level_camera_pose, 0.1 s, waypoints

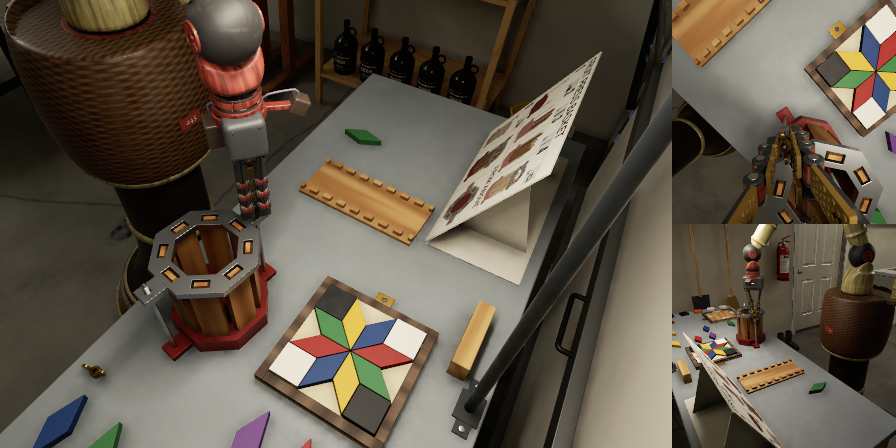R -113 522 497, 0 100 1, 33 1 -94, 14. Base. Camera 719, 2 75 66, 100 -3 0
R472630374500600501533501406014 B500500500

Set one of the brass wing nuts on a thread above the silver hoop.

R472630374501600501465501406000 B500501500
